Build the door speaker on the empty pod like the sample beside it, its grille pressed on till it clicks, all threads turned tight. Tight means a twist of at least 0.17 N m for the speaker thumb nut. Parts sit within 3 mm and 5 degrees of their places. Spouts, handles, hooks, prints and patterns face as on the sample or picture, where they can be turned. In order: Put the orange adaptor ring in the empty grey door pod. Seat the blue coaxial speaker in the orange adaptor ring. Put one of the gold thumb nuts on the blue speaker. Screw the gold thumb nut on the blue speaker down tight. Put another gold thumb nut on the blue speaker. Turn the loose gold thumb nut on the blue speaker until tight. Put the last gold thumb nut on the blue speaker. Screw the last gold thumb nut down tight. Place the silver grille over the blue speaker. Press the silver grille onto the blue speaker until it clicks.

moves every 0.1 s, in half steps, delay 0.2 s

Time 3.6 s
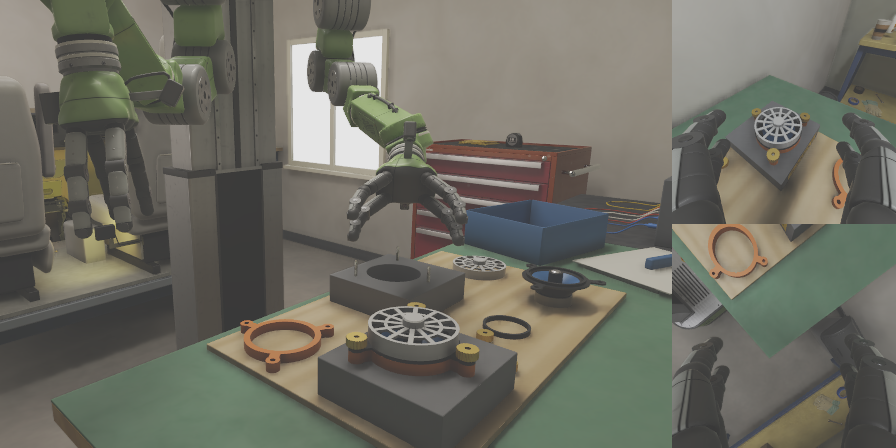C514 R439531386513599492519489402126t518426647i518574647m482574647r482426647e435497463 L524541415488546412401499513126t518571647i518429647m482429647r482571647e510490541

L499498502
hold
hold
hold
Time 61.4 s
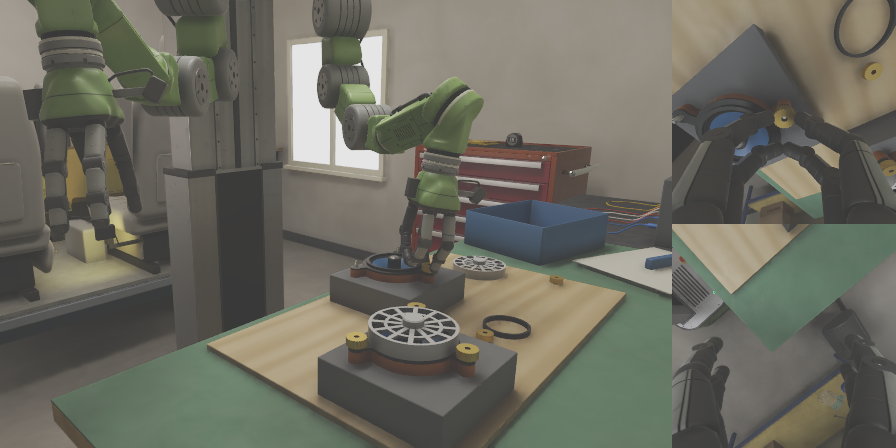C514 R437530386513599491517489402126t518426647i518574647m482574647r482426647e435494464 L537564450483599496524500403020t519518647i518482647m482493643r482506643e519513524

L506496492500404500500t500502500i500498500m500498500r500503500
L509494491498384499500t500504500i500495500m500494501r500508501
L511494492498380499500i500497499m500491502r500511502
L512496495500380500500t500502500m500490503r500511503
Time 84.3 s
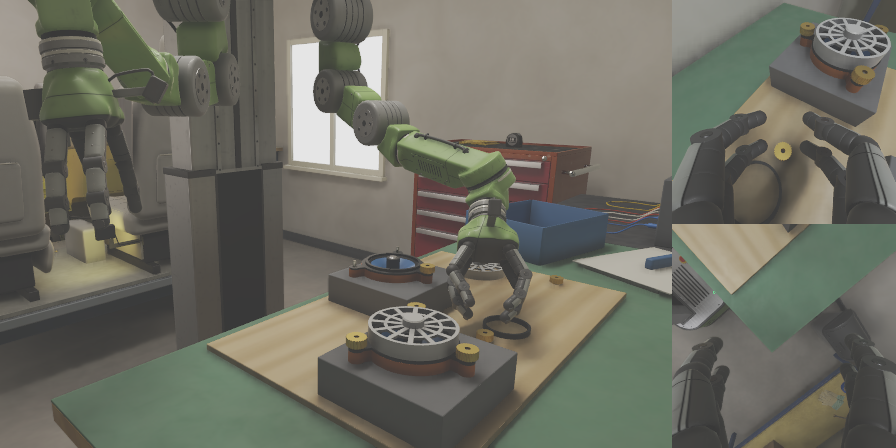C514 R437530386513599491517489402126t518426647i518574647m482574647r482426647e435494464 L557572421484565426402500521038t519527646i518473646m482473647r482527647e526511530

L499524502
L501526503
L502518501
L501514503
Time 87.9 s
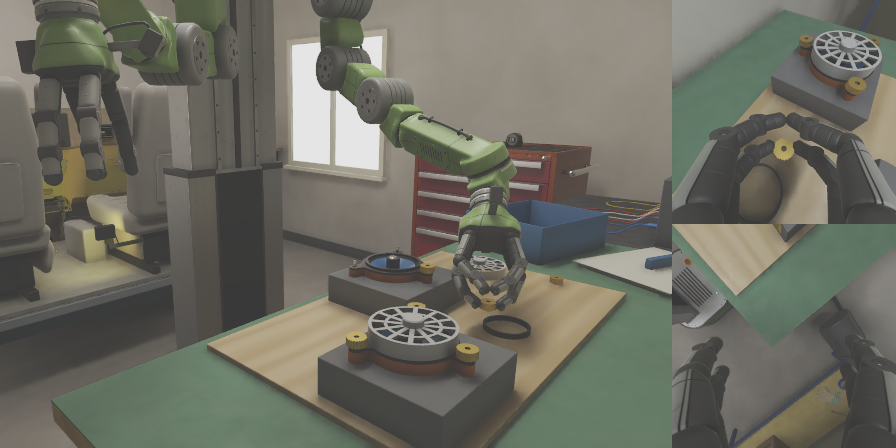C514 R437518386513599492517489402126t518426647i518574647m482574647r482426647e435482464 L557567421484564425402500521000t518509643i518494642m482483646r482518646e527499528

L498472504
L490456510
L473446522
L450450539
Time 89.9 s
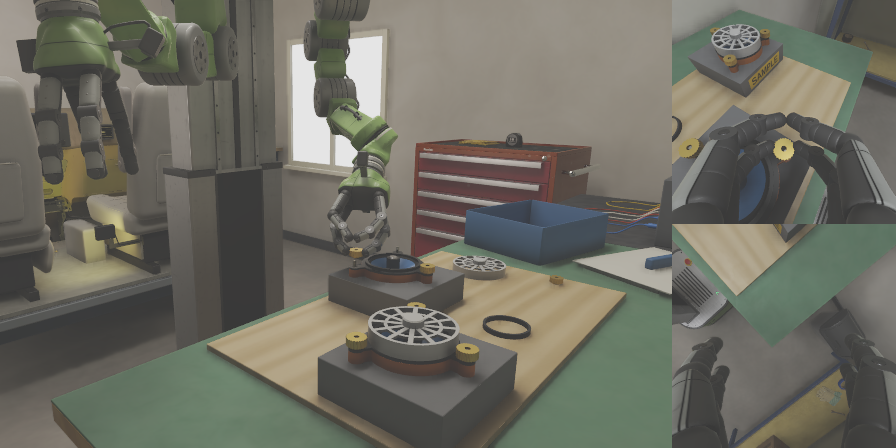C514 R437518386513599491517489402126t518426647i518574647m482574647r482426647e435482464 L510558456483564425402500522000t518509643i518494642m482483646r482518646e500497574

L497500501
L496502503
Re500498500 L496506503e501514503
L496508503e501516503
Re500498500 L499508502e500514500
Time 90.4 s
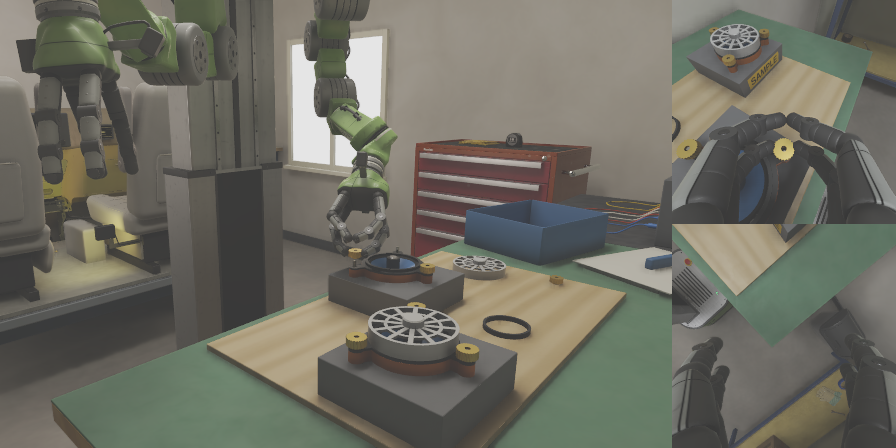C514 R437518386513599491517489402126t518426647i518574647m482574647r482426647e435482464 L509559456483564425402500522000t518509643i518494642m482483646r482518646e500498575

L501508503
L501508503
L499508502
L499506502
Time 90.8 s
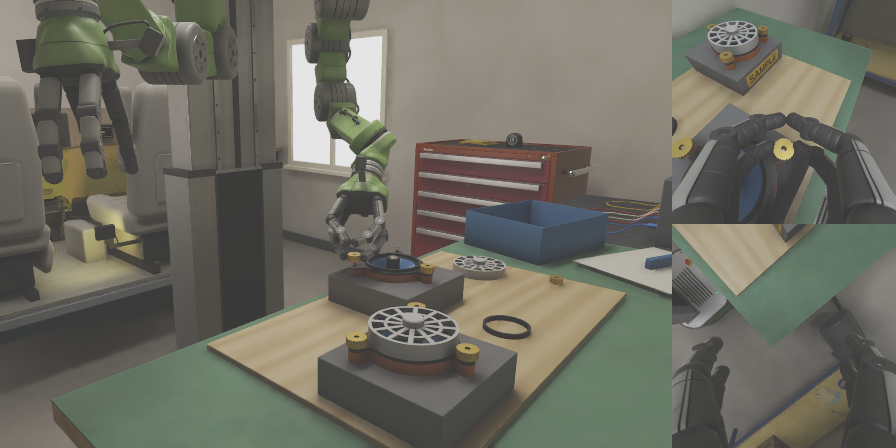C514 R437518386513599491517489402126t518426647i518574647m482574647r482426647e435482464 L509561456483564425402500522000t518509643i518494642m482483646r482518646e500500575

hold
hold
hold
hold
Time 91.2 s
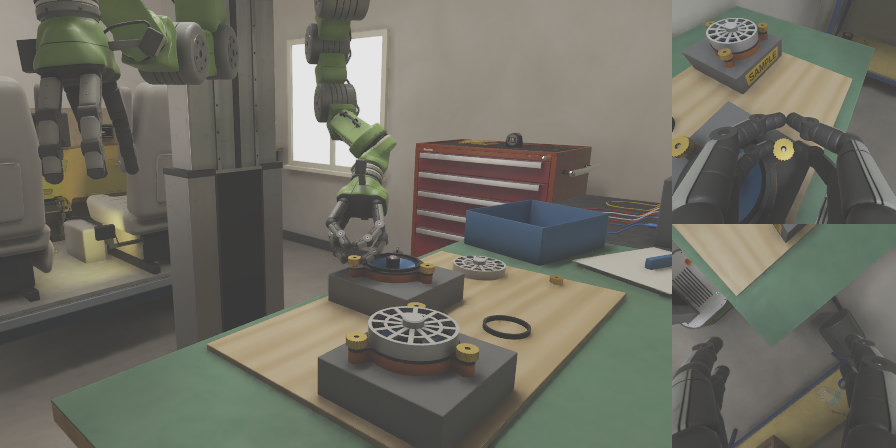C514 R437518386513599491517489402126t518426647i518574647m482574647r482426647e435482464 L509562456483564425402500522000t518510643i518494642m482483646r482517646e500500574

hold
L499500502
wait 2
Lt500501501i500499501m500513496r500488496
Lt500506502i500493503m500506498r500495498
Lt500511503i500486504m500498500r500502500
Lt500511503i500485504m500495500r500505501
Lm500495500r500505500
Lm500496500r500504500
Lm500498500r500502500
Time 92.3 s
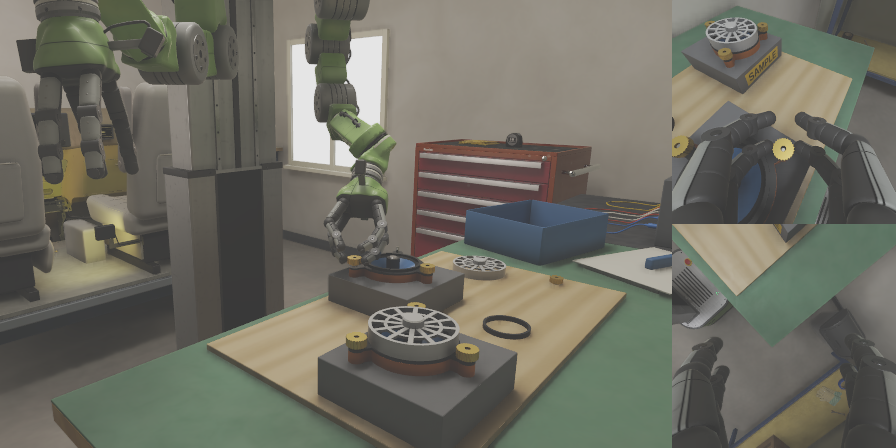C514 R437518386513599491517489402126t518426647i518574647m482574647r482426647e435482464 L509562456483564425402500522025t518521647i518480646m482479647r482521647e500500574

hold
hold
Lm500501500r500499500
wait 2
L499484502504498502500
L499468502511498501500e502488496
L498466504534492505500e510486473
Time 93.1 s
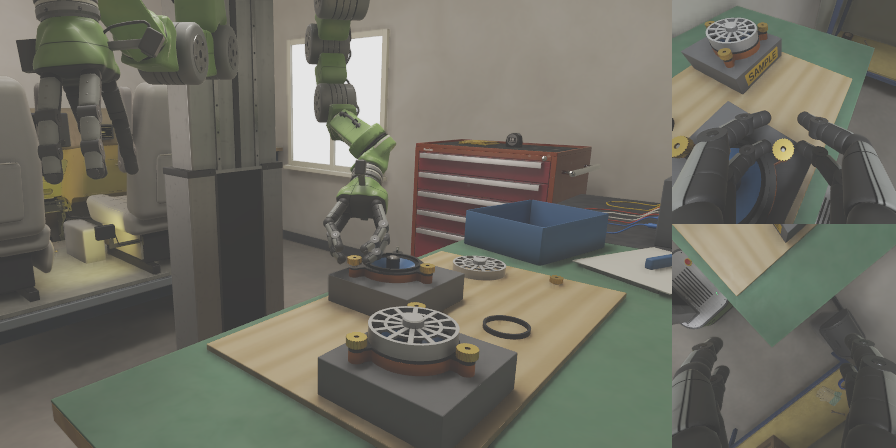C514 R437518386513599491517489402126t518426647i518574647m482574647r482426647e435482464 L509562456483564425402500522027t518522647i518478647m482478647r482522647e500500574

L497474505557484508500
L498486508576476507500e523476403
L499498511586470505500e523480374
L501504510584468500500e518478362
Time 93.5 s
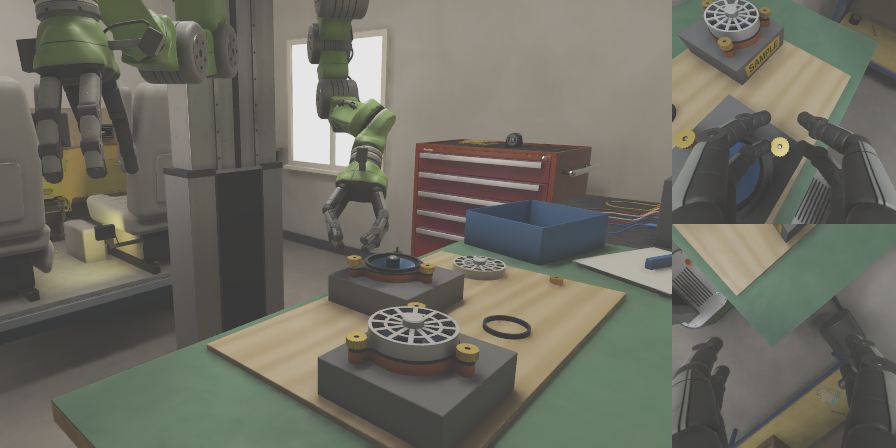C514 R437518387513599491517489402126t518426647i518574647m482574647r482426647e435482464 L508557457486586450401489510027t518522647i518478647m482478647r482522647e503496564

L501508510577470496500
L499512511565476494500
L498514512552480492500
L499518511535486494500
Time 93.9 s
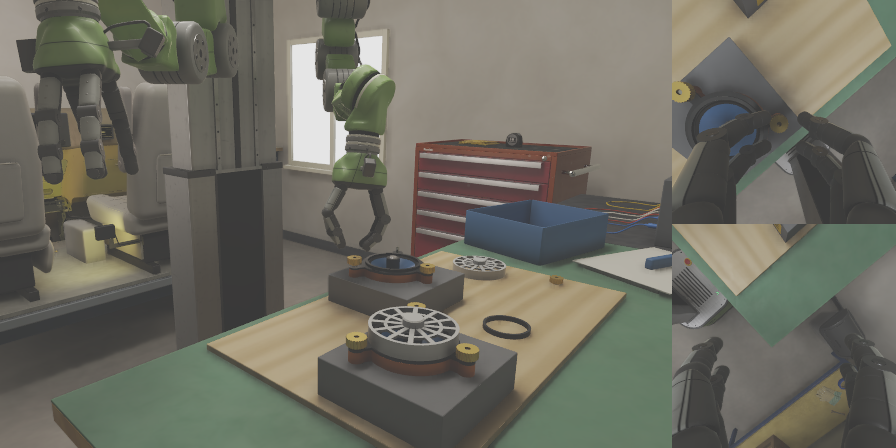C514 R437518386513599491517489402126t518426647i518574647m482574647r482426647e435482464 L509559460492600494401491485027t518522647i518478647m482478647r482522647e506490538

L498518508521492495500
L499512506510498499500
hold
hold
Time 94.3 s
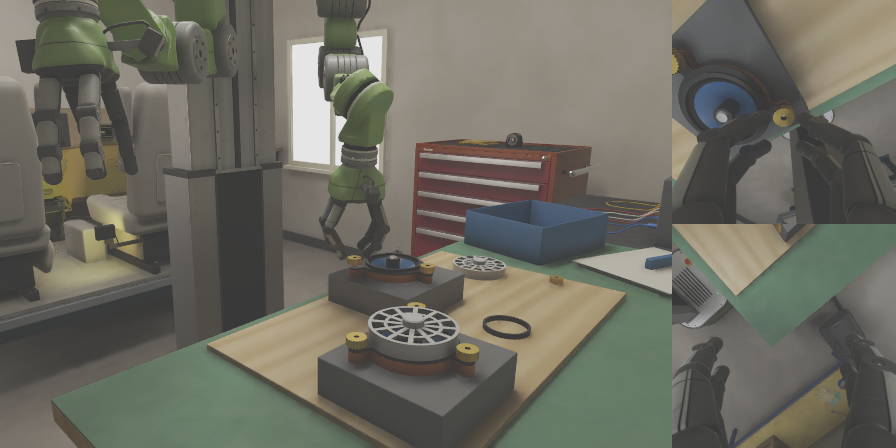C514 R437518386513599491517489402126t518426647i518574647m482574647r482426647e435482464 L509563462496599516403500476027t518522647i518478647m482478647r482522647e506488528

hold
L500502504t500496500i500503500m500503500r500497500
L502506505t500494500i500505500m500505500r500495500
Lt500494500i500505500m500505500
L501502503t500499500i500505500m500505500r500495500
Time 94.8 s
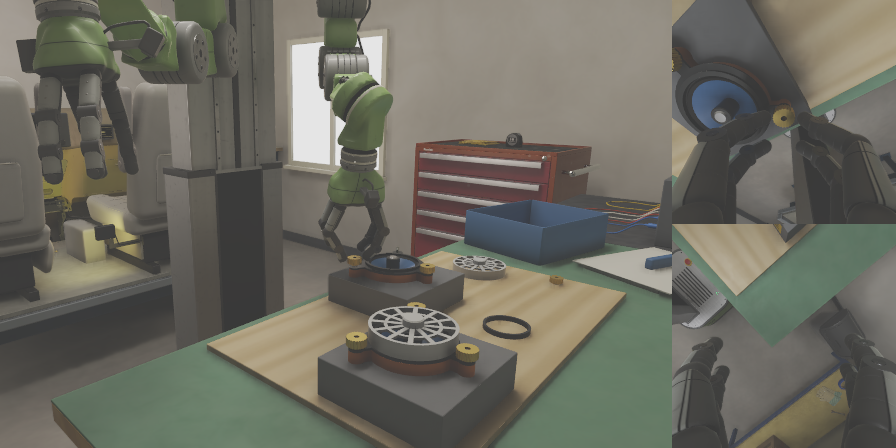C514 R437518386513599491517489402126t518426647i518574647m482574647r482426647e435482464 L509563462496598517403500476025t518520647i518479647m482479647r482521647e506488528

Lt500496498i500504499m500503499r500497499
Lt500491496i500510496m500508497r500492497
L501500503500508500500t500486494i500516493m500513494r500487494
L503500504500524500500i500517493m500513494r500487494
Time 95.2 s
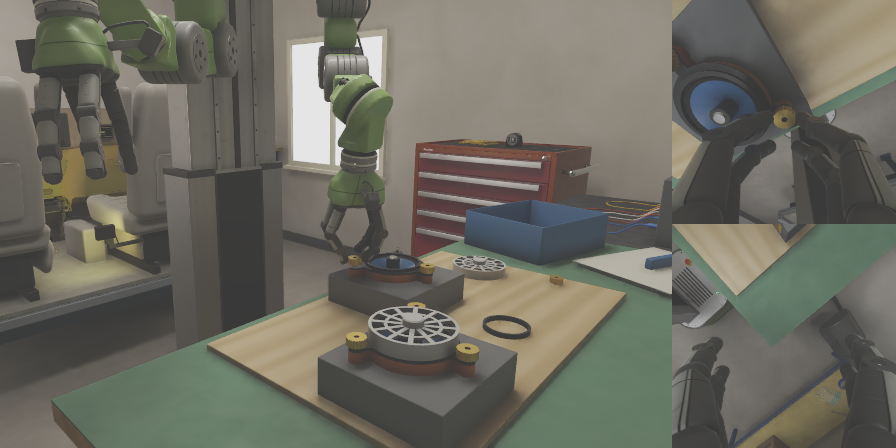C514 R437518386513599491517489402126t518426647i518574647m482574647r482426647e435482464 L509564462496599517403500476020t518518647i518482647m482484646r482516646e506488528

L508498502500562500500r500492496
L512498502500596500500i500516494m500504499r500496499
L514498499500614500500
L514498496498618499500
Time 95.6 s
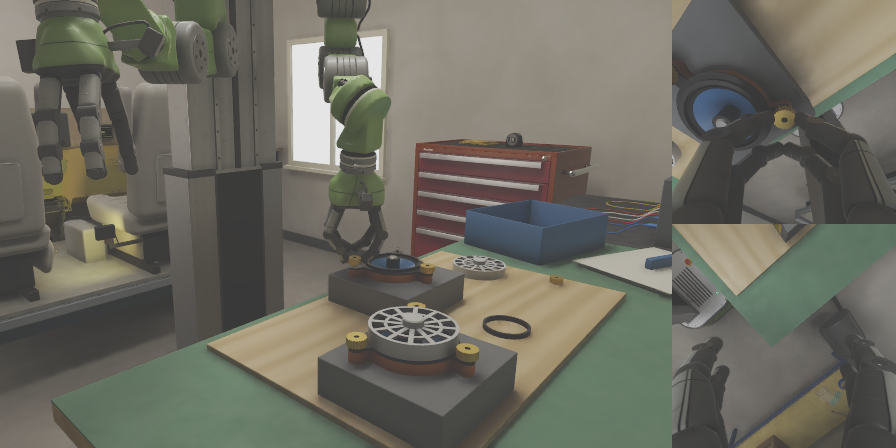C514 R437518386513599491517489402126t518426647i518574647m482574647r482426647e435482464 L510564462502598517401500516018t518517646i518483646m482494642r482507642e505490528

L513500493498620499500
L509500491500620500500e494532524
Re499504497 L507498490500620500500e496534525
L504498488500620500500
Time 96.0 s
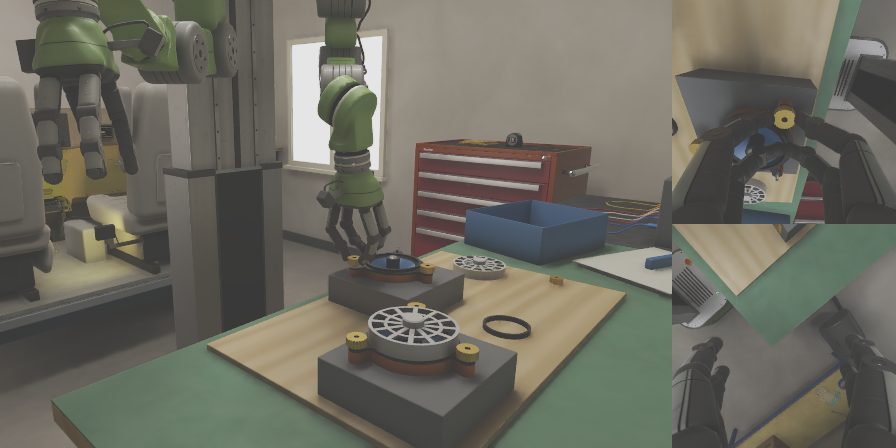C514 R437518386513599491517489402126t518426647i518574647m482574647r482426647e435482464 L513564461514599511438500578018t518517646i518483646m482494643r482507643e504495532

L500500487500620500500
L498500487500620500500
L495498488500620500500
L492498489500620500500
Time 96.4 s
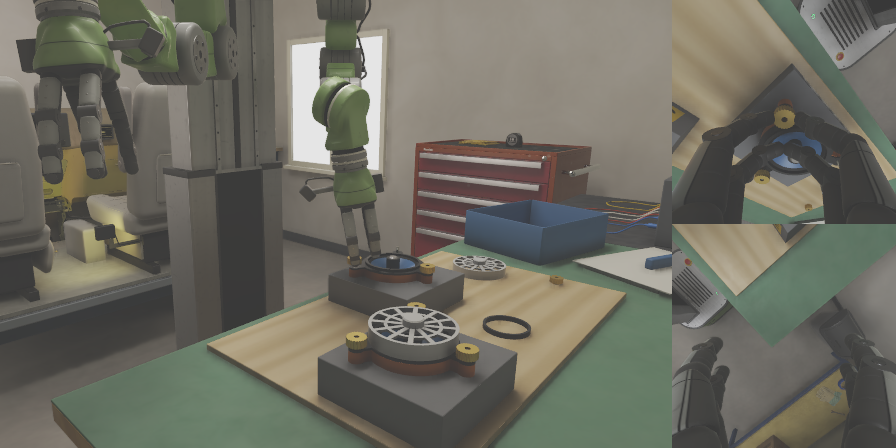C514 R437518386513599491517489402126t518426647i518574647m482574647r482426647e435482464 L514564458517599497518500598018t518517646i518483646m482494643r482507643e504501537

L490500493500620500500
L488500493500620500500
L486500497500620500500
L486498501499620502500
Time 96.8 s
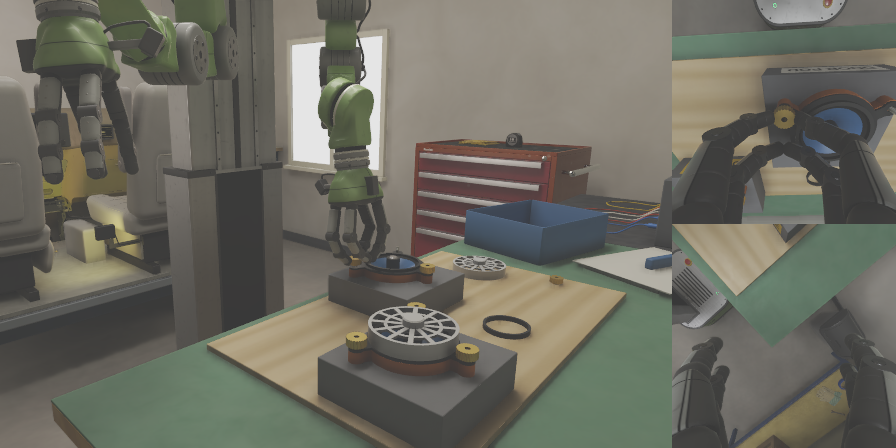C514 R437518386513599492517489402126t518426647i518574647m482574647r482426647e435482464 L512564455507599485591500542018t518517646i518483646m482494643r482507643e504504541

L485500503499620502500
L486500506498620499500
L486500509498620499500
L489500512500620500500
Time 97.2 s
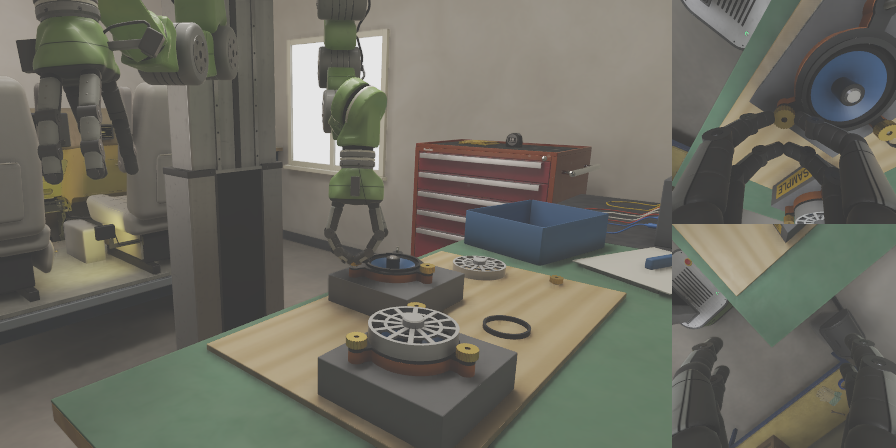C514 R437518386513599491517489402126t518426647i518574647m482574647r482426647e435482464 L509564454494599484595500470018t518517646i518483646m482494643r482507643e506506541

L492500514500620500500
L493500517500620500500
L496498516500620500500
L499498518500612500500
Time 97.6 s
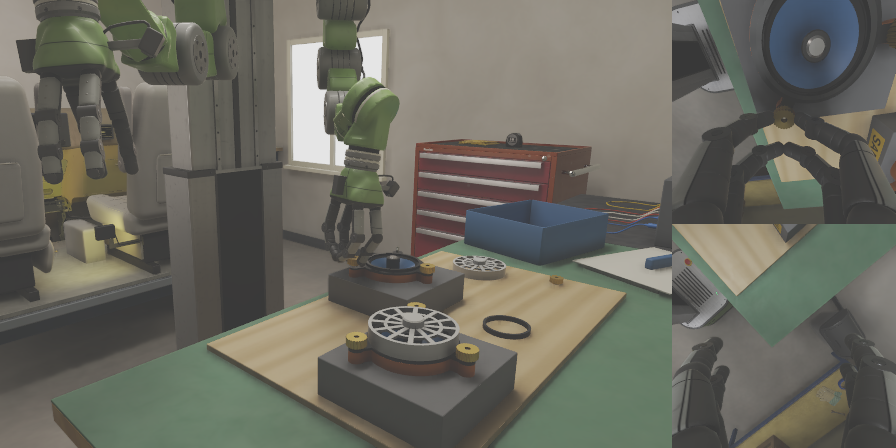C514 R437518386513599491517489402126t518426647i518574647m482574647r482426647e435482464 L506564457484598493540500409018t518517646i518483646m482494643r482507643e507506537

L501498512500572500500
L501500507500530500500
hold
hold
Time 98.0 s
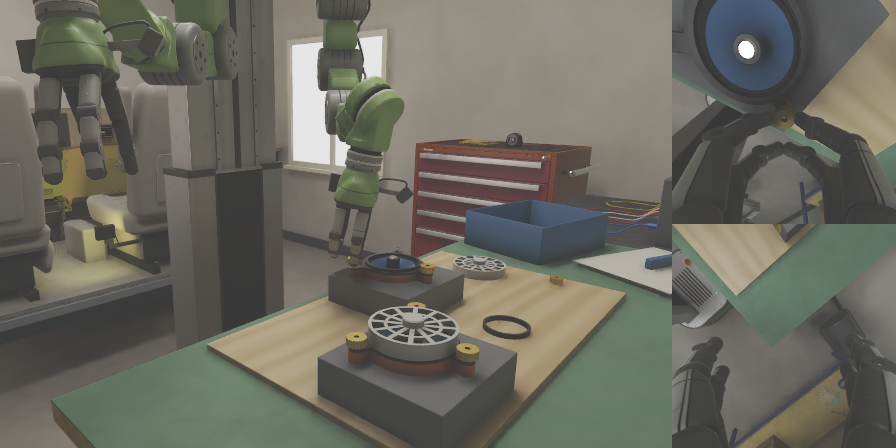C514 R437518386513599491517489402126t518426647i518574647m482574647r482426647e435482464 L506564459483598504478500402018t518517646i518483646m482494643r482507643e507505533

L501498503500504500500t500491497i500513495m500503498r500497498
L500498504500508500500t500497499i500504498m500501499r500499499
L500498504500498500500t500501500i500499500m500499500r500501500
L500496500498478499500t500501500m500499500r500501500
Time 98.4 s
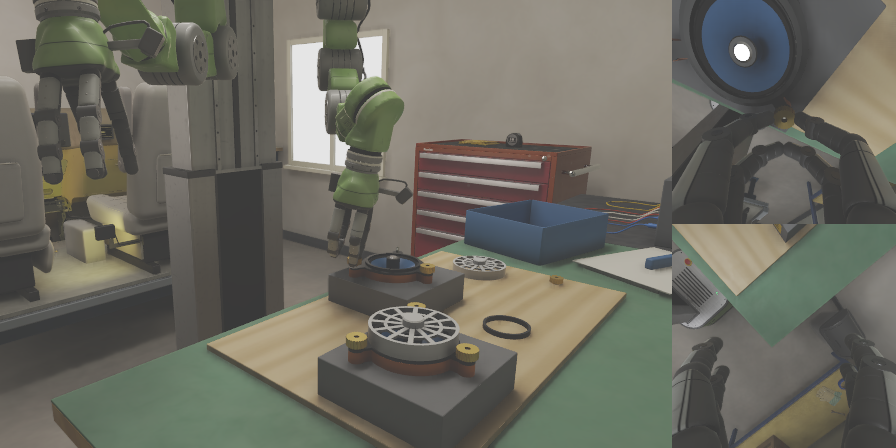C514 R437518386513599491517489402126t518426647i518574647m482574647r482426647e435482464 L506564459483598505475500403018t518517646i518483646m482494642r482507642e507505533

L500496496498438499500t500501499i500498500m500498500r500502500
L500494491500400500500t500502500i500498500m500497501r500503501
L502494488500380500500t500504500i500496500m500496501r500504501
L504496488500376500500t500503500i500497500
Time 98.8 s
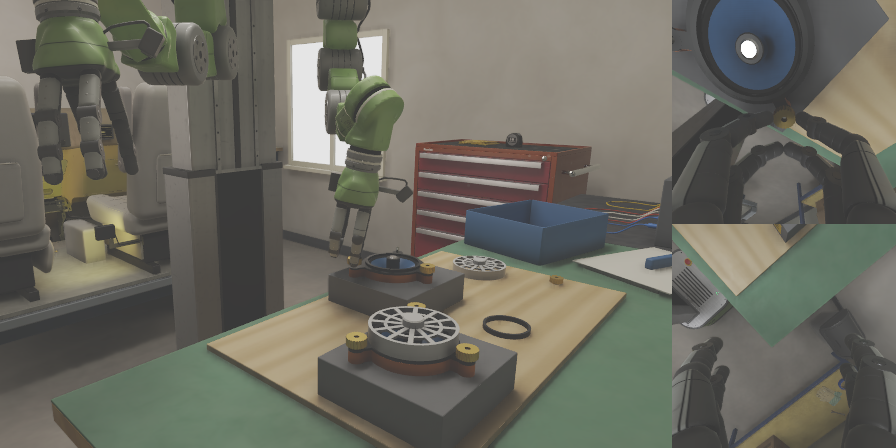C514 R437518386513599492517489402126t518426647i518574647m482574647r482426647e435482464 L506564458483599500503500400023t518520646i518481647m482492643r482508642e507505536

Re501498498 L507498490500376500500t500501500m500492502r500508502e494506524
L511496492498376499500m500491502r500509502
L514498494498376499500m500491502r500509502
L515498497500376500500m500494502r500506502
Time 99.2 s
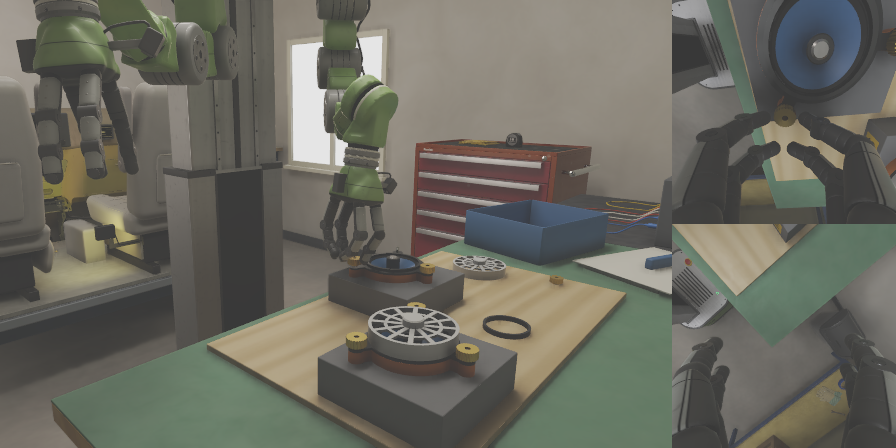C514 R437518386513599492517489402126t518426647i518574647m482574647r482426647e435482464 L507563455489599487579500438029t518522646i518478647m482486644r482514644e506506541

L514500503500376500500m500496501
L514498503498376499500r500502501
L514500508500376500500
L512498511500376500500
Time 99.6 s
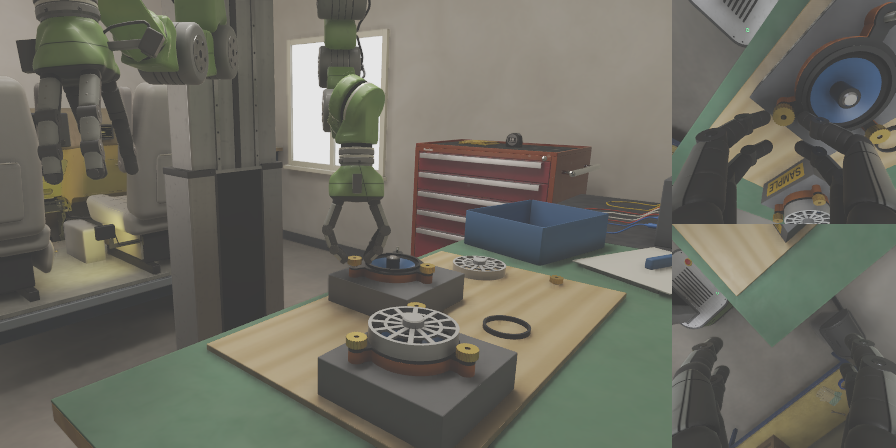C514 R437518386513599492517489402126t518426647i518574647m482574647r482426647e435482464 L511563455504599484598500521028t518522646i518478647m482479646r482521646e504504542

L510498515500376500500
L508498515498374499500
L505498516498374499500
L502498517500376500500
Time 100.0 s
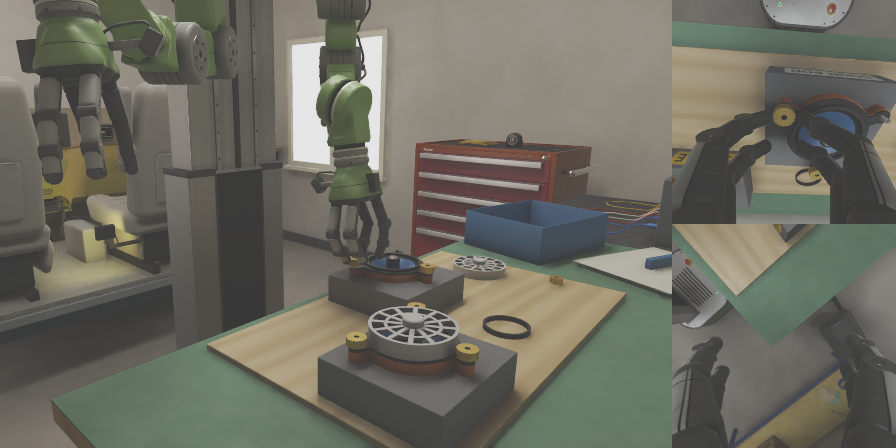C514 R437518386513599491517489402126t518426647i518574647m482574647r482426647e435482464 L513563457515599493546499589028t518522646i518478647m482478646r482522646e504500538

L498500517500376500500e501476469
L495498518500374500500e504480472
L491498516500376500500
L490498515500374500500
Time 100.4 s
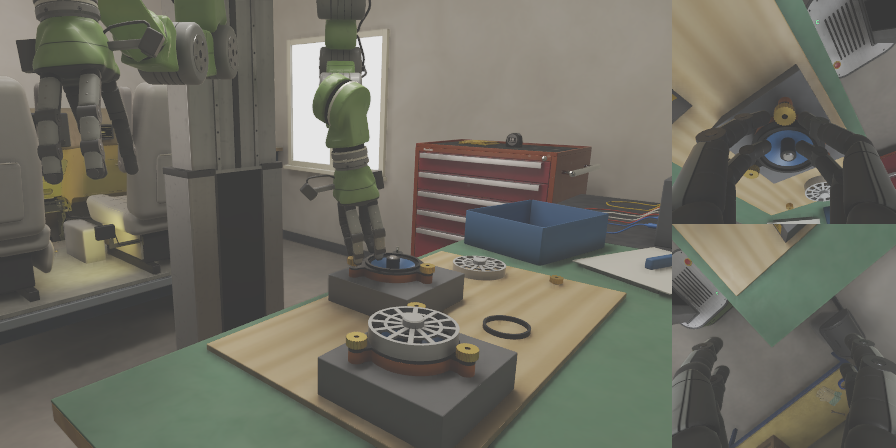C514 R437518386513599491517489402126t518426647i518574647m482574647r482426647e435482464 L514563460516598507461500592028t518522646i518478647m482478646r482522646e504495532

L487500511500376500500
L485498508498376499500
L484498505498376499500
L487498502500384500500
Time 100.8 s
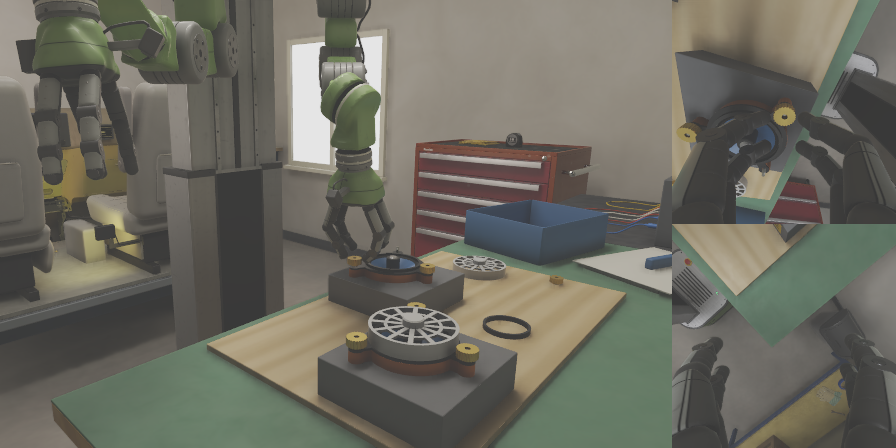C514 R437518386513599491517489402126t518426647i518574647m482574647r482426647e435481464 L511563462504598517404500527028t518522646i518478647m482478646r482522646e505489528

L492500502500424500500
L497498501500470500500
hold
L499498502
